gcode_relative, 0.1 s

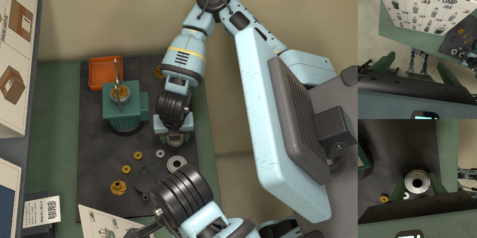R 377 -348 35, -2 -10 -99, -99 15 1, 59. L 442 121 460, 0 0 -100, 0 -100 0, 110. Base. Camera 488 421 1337, -9 -54 -84, -98 22 -4

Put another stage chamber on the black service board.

T1 G91 G1 X-0.2 Y0.0 Z-0.6 A0.0 B0.0 C0.0 S49.5
